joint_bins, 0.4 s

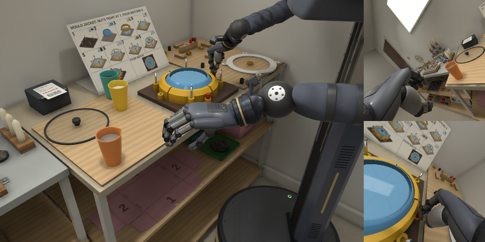R joints -13 41 -34 119 -13 -85 96, 334 -293 875, 1 1 -100, 67 -74 0, 0, tips 15 42 124, 24 49 125, 6 49 123, -10 41 60, -21 40 55. L joints -45 31 10 128 -19 -24 53, 373 355 991, 50 6 -86, -86 -12 -50, 44, tips 15 -18 124, 21 -76 125, 4 -77 125, -12 -77 121, -27 -78 109. Torso joints 877. Base. Camera 291 866 1396, 13 -82 -56, -99 -15 -1

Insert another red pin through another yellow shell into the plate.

129 137 134 156 137 105 122 0 128 128 128 128 129 128 128 128 128 128 128 128 128 128 128 126 127 130 127 128 131 129 116 128 128 128 128 128 128 128 128 128 128 128 128 128 128 128 128 128 128 128
